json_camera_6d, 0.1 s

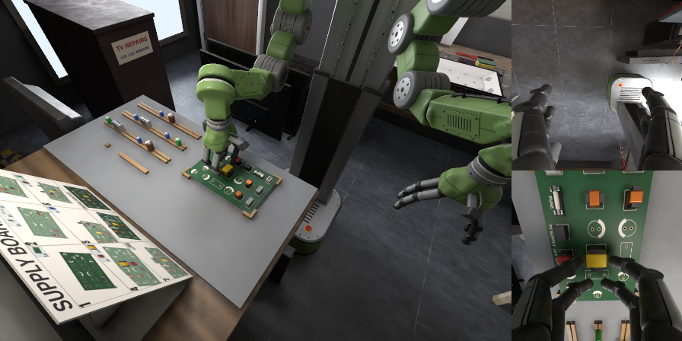R -100 -19 700, -6 65 76, -57 61 -56, 35, tips 18 -26 146, 18 25 147, -18 13 143, -18 -13 143. L 412 106 546, -5 65 76, -82 -46 34, 126, tips 18 74 147, 18 -74 147, -18 -74 147, -18 74 147. Base. Camera 579, 5 -65 -76
{"right": {"position": [-0.100, -0.019, 0.700], "rotation": [0.822, 0.463, -0.331, -0.567, 0.606, -0.558], "gripper": 0.035, "thumb": [0.018, -0.026, 0.146], "index": [0.018, 0.025, 0.147], "middle": [-0.018, 0.013, 0.143], "ring": [-0.018, -0.013, 0.143]}, "left": {"position": [0.412, 0.106, 0.546], "rotation": [-0.570, 0.607, -0.554, -0.820, -0.464, 0.335], "gripper": 0.126, "thumb": [0.018, 0.074, 0.147], "index": [0.018, -0.074, 0.147], "middle": [-0.018, -0.074, 0.147], "ring": [-0.018, 0.074, 0.147]}, "base": [0.000, 0.000, 0.000]}

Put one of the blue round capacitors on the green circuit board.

{"right": {"position": [-0.101, -0.031, 0.689], "rotation": [0.822, 0.463, -0.332, -0.567, 0.607, -0.557], "gripper": 0.020, "thumb": [0.019, -0.017, 0.145], "index": [0.018, 0.013, 0.144], "middle": [-0.018, 0.010, 0.143], "ring": [-0.018, -0.010, 0.143]}, "left": {"position": [0.412, 0.105, 0.546], "rotation": [-0.570, 0.607, -0.554, -0.820, -0.463, 0.335], "gripper": 0.126, "thumb": [0.018, 0.074, 0.147], "index": [0.018, -0.074, 0.147], "middle": [-0.018, -0.074, 0.147], "ring": [-0.018, 0.074, 0.147]}, "base": [0.000, 0.000, 0.000]}
